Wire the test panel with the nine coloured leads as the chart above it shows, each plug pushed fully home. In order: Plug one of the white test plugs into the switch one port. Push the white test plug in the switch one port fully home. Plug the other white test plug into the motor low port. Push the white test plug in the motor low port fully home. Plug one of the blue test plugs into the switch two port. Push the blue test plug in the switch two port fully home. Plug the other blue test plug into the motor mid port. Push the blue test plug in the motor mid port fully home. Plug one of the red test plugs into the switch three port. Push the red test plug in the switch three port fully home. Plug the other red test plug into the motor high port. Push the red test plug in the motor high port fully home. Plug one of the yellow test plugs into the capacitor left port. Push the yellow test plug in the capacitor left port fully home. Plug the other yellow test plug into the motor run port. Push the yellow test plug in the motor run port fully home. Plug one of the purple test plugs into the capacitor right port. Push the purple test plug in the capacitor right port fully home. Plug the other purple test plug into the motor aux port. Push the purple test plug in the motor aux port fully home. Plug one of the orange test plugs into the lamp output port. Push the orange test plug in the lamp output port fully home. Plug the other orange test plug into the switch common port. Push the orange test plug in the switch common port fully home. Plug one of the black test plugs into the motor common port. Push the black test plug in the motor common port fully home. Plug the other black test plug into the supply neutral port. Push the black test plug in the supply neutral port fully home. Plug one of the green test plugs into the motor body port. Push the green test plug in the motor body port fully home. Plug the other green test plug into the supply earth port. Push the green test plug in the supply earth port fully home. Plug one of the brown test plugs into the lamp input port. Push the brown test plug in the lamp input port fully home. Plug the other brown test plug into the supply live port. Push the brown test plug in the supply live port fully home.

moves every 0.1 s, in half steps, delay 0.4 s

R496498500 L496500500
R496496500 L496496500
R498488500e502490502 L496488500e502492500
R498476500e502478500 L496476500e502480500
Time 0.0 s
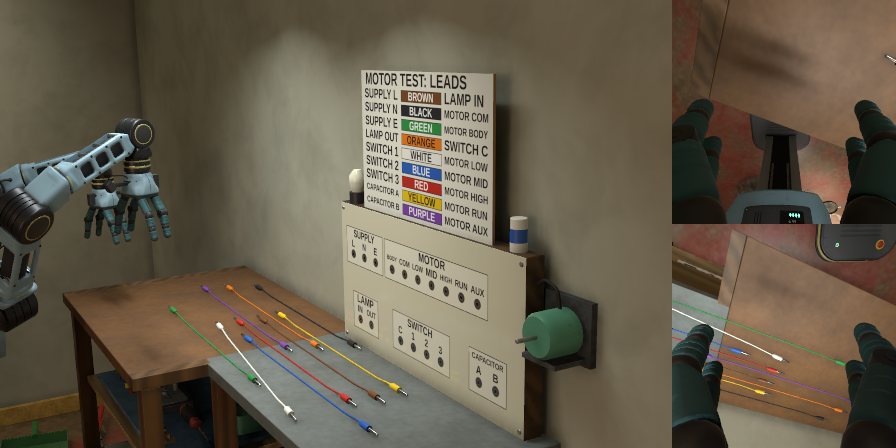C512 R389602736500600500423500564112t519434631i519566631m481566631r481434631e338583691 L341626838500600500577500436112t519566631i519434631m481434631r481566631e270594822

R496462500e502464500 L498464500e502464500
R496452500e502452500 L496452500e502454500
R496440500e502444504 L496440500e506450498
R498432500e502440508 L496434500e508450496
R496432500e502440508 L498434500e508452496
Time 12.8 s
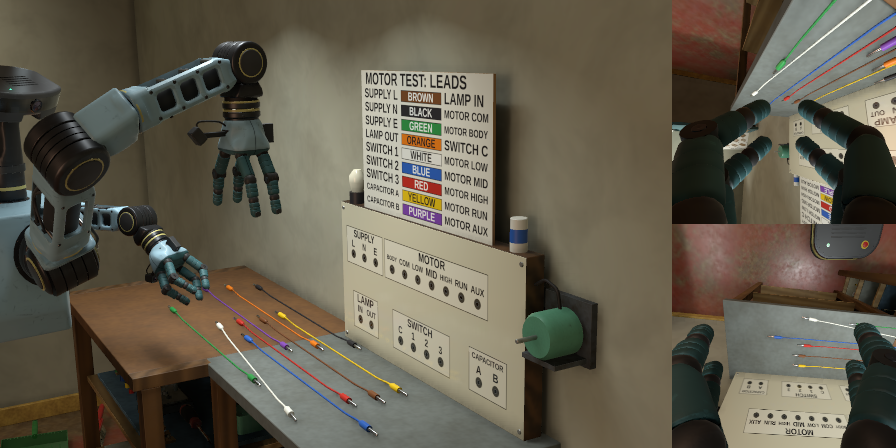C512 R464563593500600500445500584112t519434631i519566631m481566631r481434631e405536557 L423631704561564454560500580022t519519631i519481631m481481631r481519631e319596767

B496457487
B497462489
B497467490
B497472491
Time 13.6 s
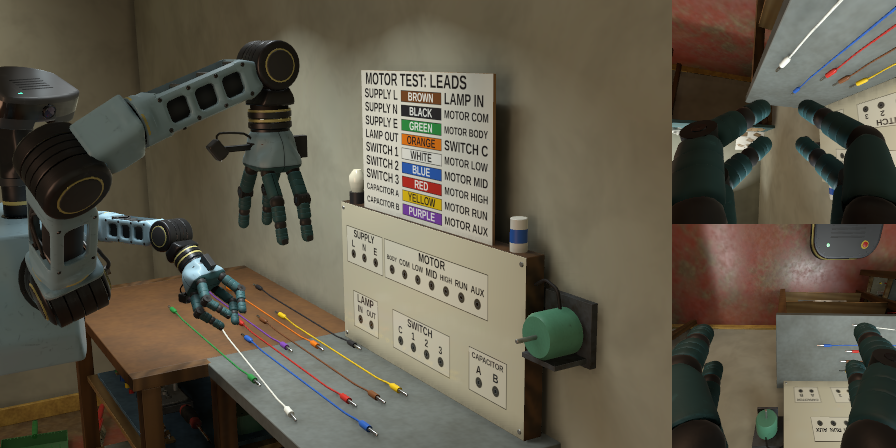C512 R478563548500600500452500588112t519434631i519566631m481566631r481434631e416536515 L446631661557565449567500575022t519519631i519481631m481481631r481519631e348596731

B502495500
B509488500
B517476500
B525465500
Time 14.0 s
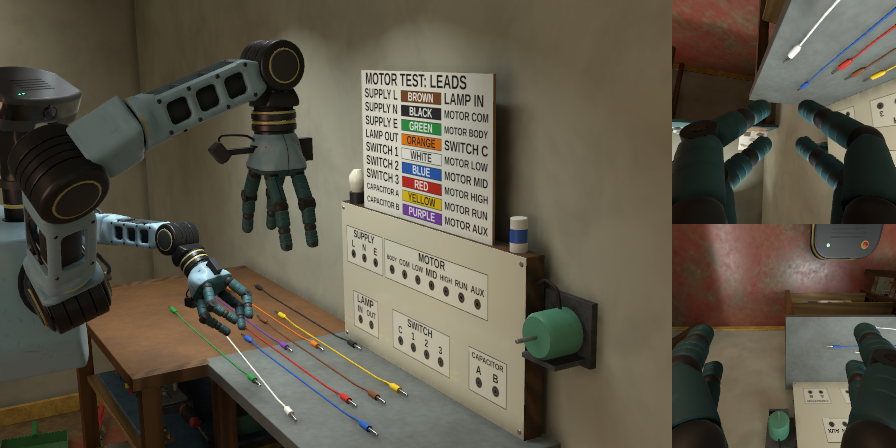C512 R480563540500600500454500589112t519434631i519566631m481566631r481434631e417536506 L450631654556564448568500574022t519519631i519481631m481481631r481519631e353596724

B531457500
B533454500
B532456500
B528461501
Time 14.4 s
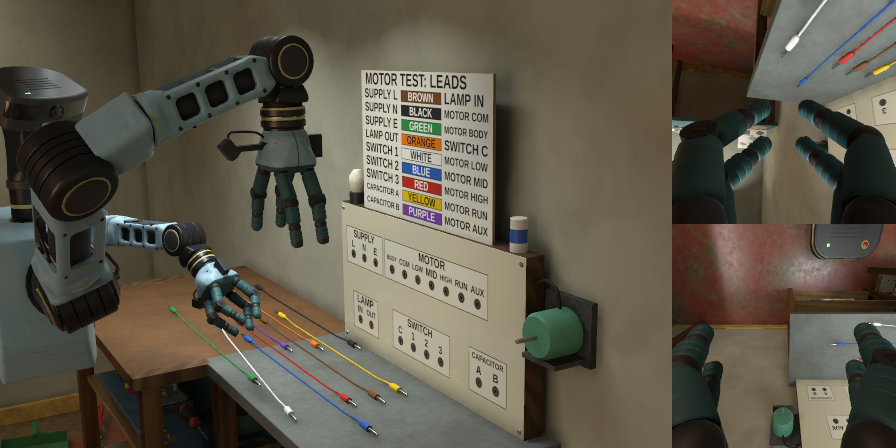C512 R485562537500600499454501589112t519434631i519566631m481566631r481434631e423536503 L456631651557564448568500574022t519519631i519481631m481481631r481519631e360596721

B521470501
B513482500
hold
hold
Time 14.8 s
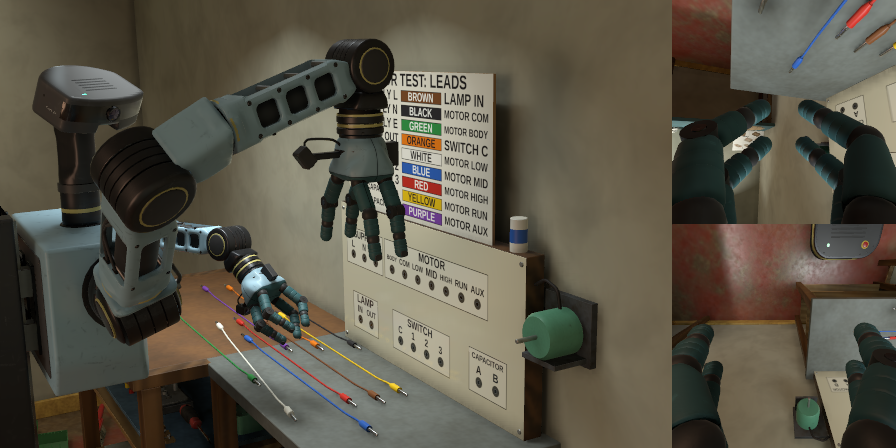C512 R510563525499600500454500589112t519434631i519566631m481566631r481434631e444536492 L479631639556565448568500574022t519519631i519481631m481481631r481519631e381596710

hold
hold
hold
hold
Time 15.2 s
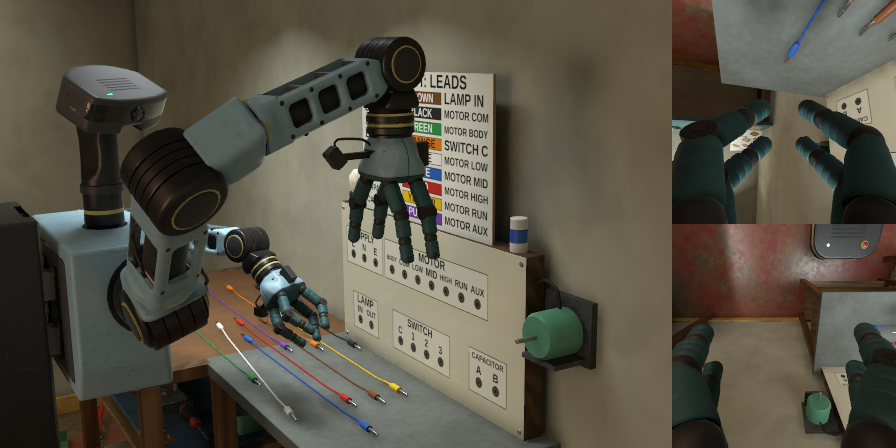C512 R516563521500600500454500589112t519434631i519566631m481566631r481434631e453536487 L486631636556565448568500574022t519519631i519481631m481481631r481519631e389596706

hold
hold
hold
E511503
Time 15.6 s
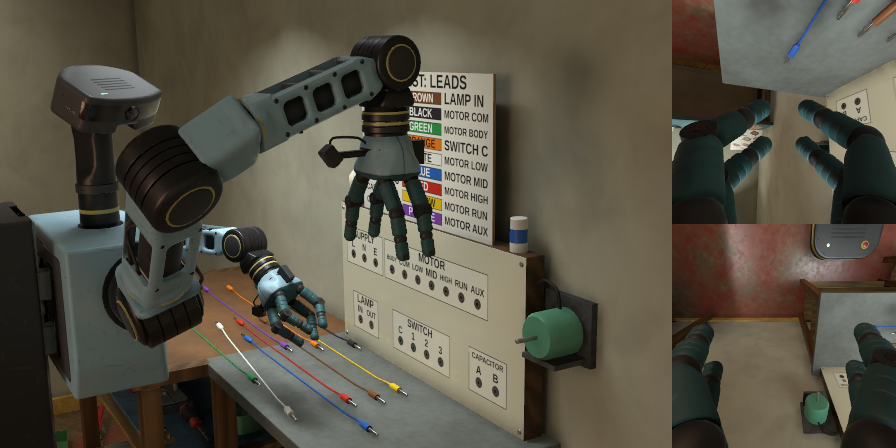C512 R516563522500600500454500589112t519434631i519566631m481566631r481434631e453536488 L486631636556564448568500574022t519519631i519481631m481481631r481519631e390596706

E535508
E568516
E600523
E626529
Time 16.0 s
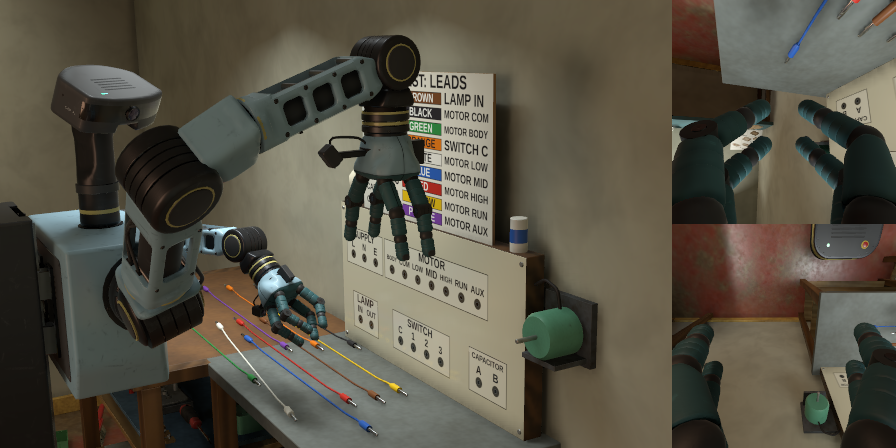C512 R515563522500600500454500589112t519434631i519566631m481566631r481434631e453536488 L485631636556564448568500574022t519519631i519481631m481481631r481519631e390596706

E643532
E649534
E644532
E627529
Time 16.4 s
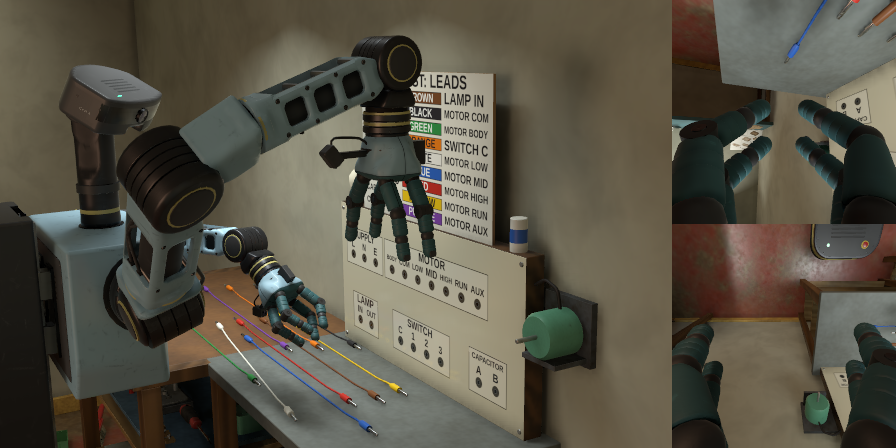C512 R516563522500600500454500589112t519434631i519566631m481566631r481434631e453536488 L486631636556564448568500574022t519519631i519481631m481481631r481519631e390596706

E600523
E566515
hold
hold
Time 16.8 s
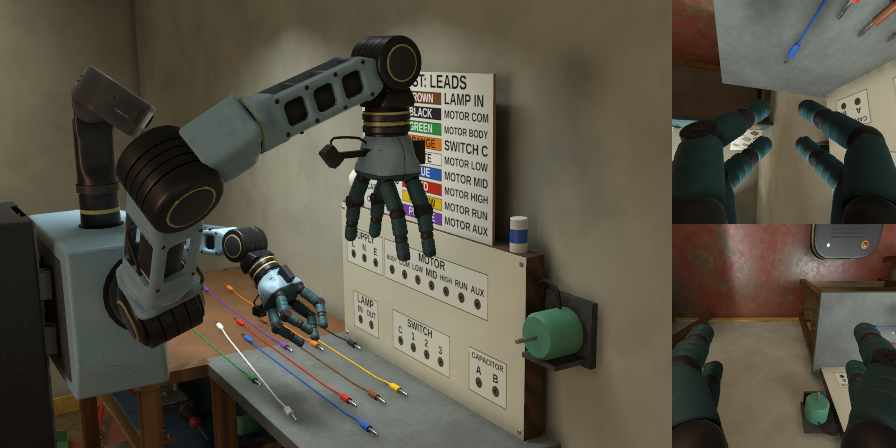C512 R516563522500600500454500589112t519434631i519566631m481566631r481434631e453536488 L486631636556564448568500574022t519519631i519481631m481481631r481519631e390596706

hold
hold
hold
hold
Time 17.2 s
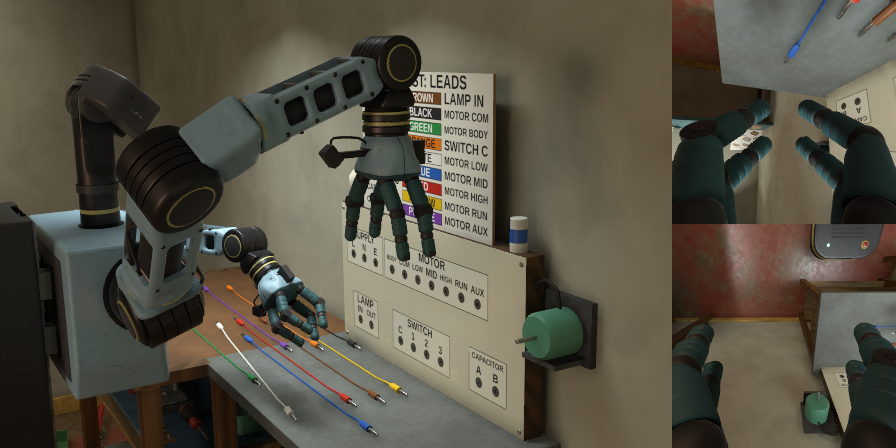C512 R516563522500600500454500589112t519434631i519566631m481566631r481434631e453536488 L486631636556564448568500574022t519519631i519481631m481481631r481519631e390596706

L497500500500502500500
L490508507500508500500
L478522516500516500500
L457544533500534500500
L439564547500548500500
L432578553500558500500
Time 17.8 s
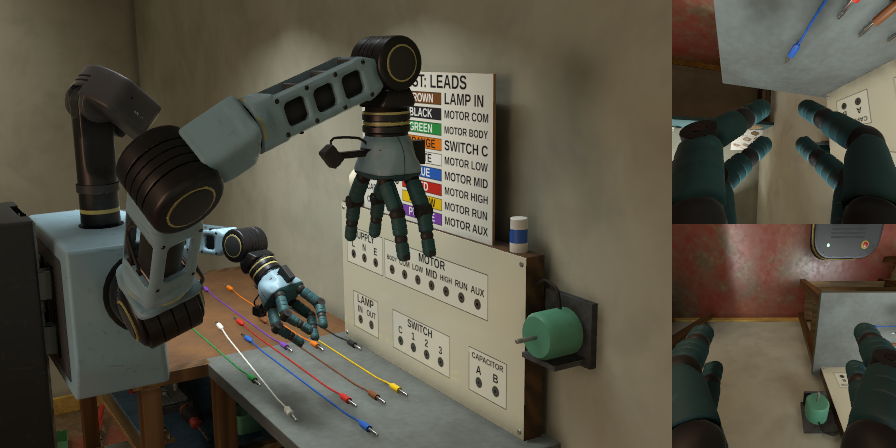C512 R516563522500600500454500589112t519434631i519566631m481566631r481434631e453536488 L485631636556564448568500573022t519519631i519481631m481481631r481519631e390596706

L432586549498558499500
L449582534498546499500
L467572517498532499500
L483556502
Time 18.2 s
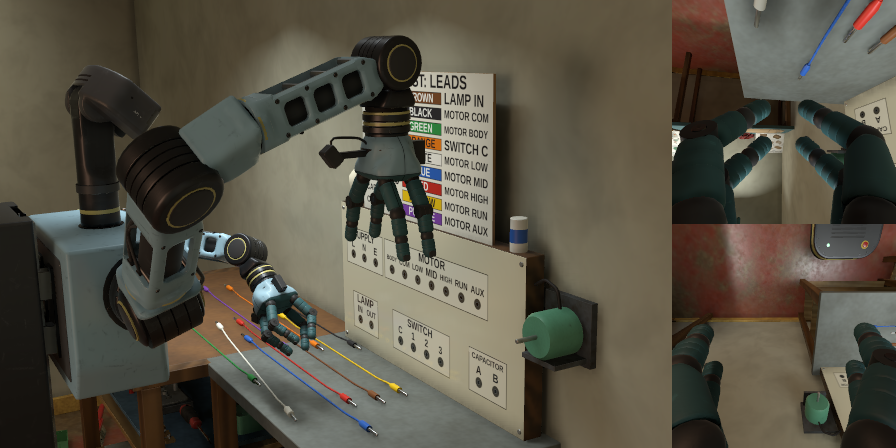C512 R516563522500600500454500589112t519434631i519566631m481566631r481434631e453536488 L478639641545565439581500559022t519519631i519481631m481481631r481519631e385597706

L492538497
L496520495502502501500
hold
hold
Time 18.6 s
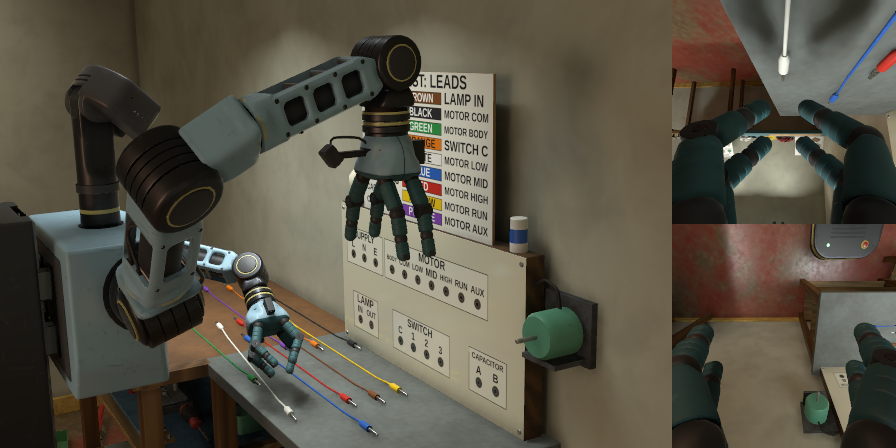C512 R516563522500600500454500589112t519434631i519566631m481566631r481434631e453536488 L470652647529564428593500537022t519519631i519481631m481481631r481519631e382601705

hold
hold
L502504494
L505510486
